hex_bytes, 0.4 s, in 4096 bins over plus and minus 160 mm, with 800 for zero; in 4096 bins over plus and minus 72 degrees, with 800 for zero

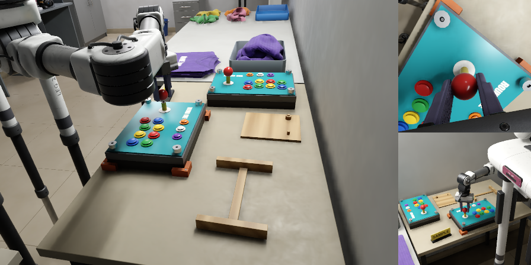R -138 373 838, 1 100 -1, 79 0 62, 33. Base. Camera 480, -4 52 85, 100 7 0

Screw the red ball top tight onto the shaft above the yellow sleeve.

80080081A802800896FFF800800800
